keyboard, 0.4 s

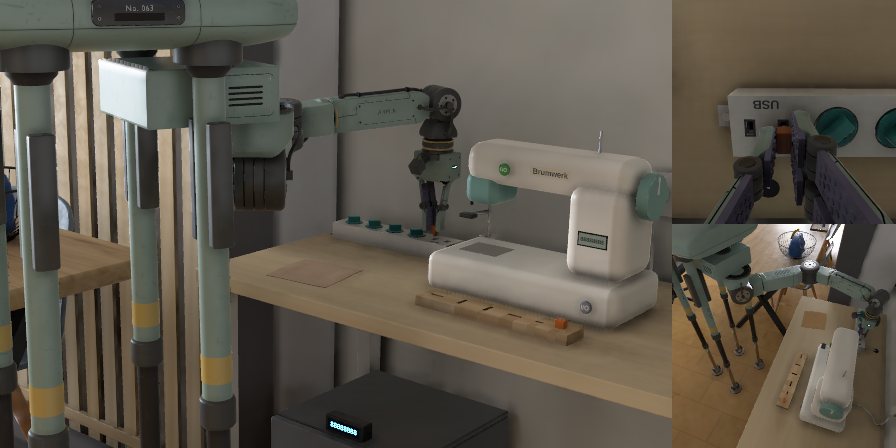R 212 517 2165, 0 100 1, -76 0 64, 11. Base. Camera 589, 0 24 97, 100 -1 0

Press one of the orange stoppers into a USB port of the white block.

> f3 s1 x11
